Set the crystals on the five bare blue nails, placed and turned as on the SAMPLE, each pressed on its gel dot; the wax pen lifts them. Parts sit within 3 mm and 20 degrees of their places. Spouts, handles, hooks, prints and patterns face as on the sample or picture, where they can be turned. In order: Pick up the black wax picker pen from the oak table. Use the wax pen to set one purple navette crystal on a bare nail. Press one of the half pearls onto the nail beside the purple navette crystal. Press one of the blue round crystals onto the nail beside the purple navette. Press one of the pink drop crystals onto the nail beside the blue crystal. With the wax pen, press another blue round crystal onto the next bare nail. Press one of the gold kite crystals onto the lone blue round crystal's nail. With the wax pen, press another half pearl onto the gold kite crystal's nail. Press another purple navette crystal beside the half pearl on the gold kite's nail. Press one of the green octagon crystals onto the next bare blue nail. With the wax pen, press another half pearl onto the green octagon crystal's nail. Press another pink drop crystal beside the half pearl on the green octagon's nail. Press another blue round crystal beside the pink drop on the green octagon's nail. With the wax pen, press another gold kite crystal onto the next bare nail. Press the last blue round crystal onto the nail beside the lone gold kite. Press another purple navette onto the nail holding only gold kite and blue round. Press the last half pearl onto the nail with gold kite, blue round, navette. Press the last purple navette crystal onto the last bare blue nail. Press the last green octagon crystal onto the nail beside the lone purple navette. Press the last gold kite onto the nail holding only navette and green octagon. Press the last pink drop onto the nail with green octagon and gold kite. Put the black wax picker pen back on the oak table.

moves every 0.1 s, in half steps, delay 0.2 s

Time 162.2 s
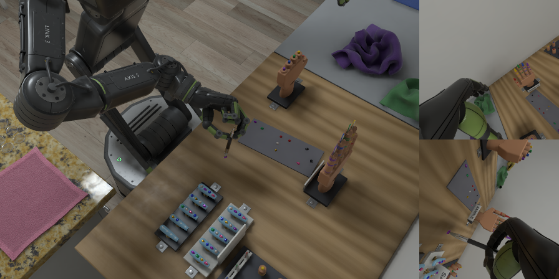C556 R500705384526541413594510533001t517539607i518556610m504555615r490543556l478542551e416647371 L546637433500600500423500563096t515512623i521394624m504394625r487393622l472396602e549616518

R471498453500538500500
R471496453500536500500
R471498453500536500500e506502502
R469498452498538500500e510500501
R471496453498538500500
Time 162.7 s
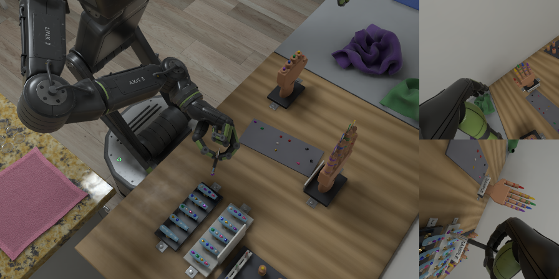C556 R492705370495542409599510499001t517539607i518556610m504555615r490543556l478542551e416648372 L546637433500600500423500564096t515512623i521394624m504394625r487393622l472396602e549616518

R471498453500538500500
R469498452500536500500
R469498452500536500500
R467498452500536500500
R469498454498538500500
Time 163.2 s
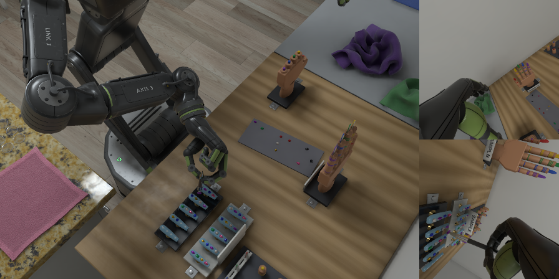C556 R483705357464542417593510465001t517539607i518556610m504555615r490543556l478542551e416650372 L546637433500600500423500563096t515512623i521394624m504394625r487393622l472396602e549616518

R469500454498536500500e510500501
R472502459500532500500
R476504463500530500500
R481510473500524500500
R485514481500520500500
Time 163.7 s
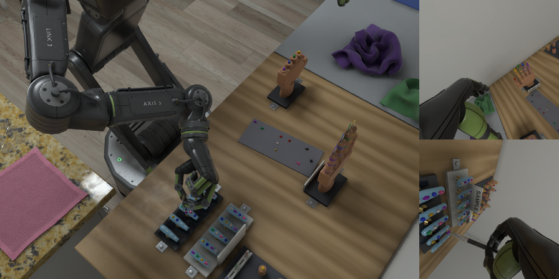C556 R474706345439541432577510437001t517539607i518556610m504555615r490543556l478542551e418651373 L546637433500600500423500563096t515512623i521394624m504394625r487393622l472396602e549616518

R489512489498514500500
R496510496498510500500
hold
hold
hold
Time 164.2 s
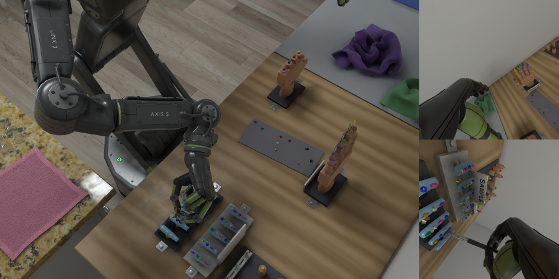C556 R472709342431541440568510428001t517539607i518556610m504555615r490543556l478542551e421653374 L546637433500600500423500564096t515512623i521394624m504394625r487393622l472396602e549616518

R498502502
R498506502
R498508502
R500506502
hold
hold
